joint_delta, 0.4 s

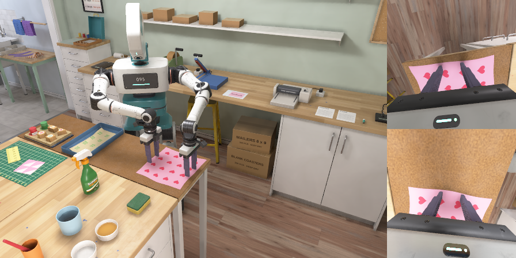R joints 86 -3 -95 65 -91 84 12, 485 64 897, 0 0 -100, -83 56 0, 57. L joints 92 25 -109 48 -76 78 78, 619 262 897, 0 0 -100, 83 -56 0, 57. Torso joints 385. Base. Camera 1814 208 1837, -86 5 -50, 7 100 -2

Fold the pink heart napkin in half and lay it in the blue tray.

R492497495493496493497500 L494497500493500496497500 B500500500
